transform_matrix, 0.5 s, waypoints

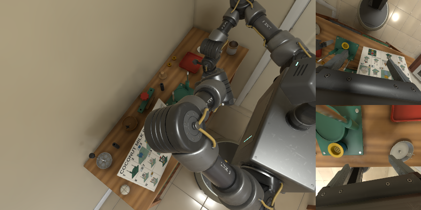R 411 -258 979, 0 0 -100, 14 -99 0, 110. L 325 24 1206, 0 0 -100, -10 100 0, 110. Base. Camera 256 344 1993, 30 -30 -91, -86 -50 -11
right matrix: 0.991 0.136 0.002 0.411 0.136 -0.991 0.003 -0.258 0.003 -0.003 -1.000 0.979; gripper: 0.110
left matrix: -0.995 -0.100 -0.001 0.325 -0.100 0.995 0.000 0.024 0.001 0.000 -1.000 1.206; gripper: 0.110
base: 0.000 0.000 0.000

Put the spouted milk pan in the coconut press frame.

right matrix: 0.935 0.353 -0.002 0.393 0.353 -0.935 0.003 -0.397 -0.001 -0.004 -1.000 0.919
left matrix: -0.995 -0.100 -0.001 0.325 -0.100 0.995 0.000 0.025 0.001 0.000 -1.000 1.206
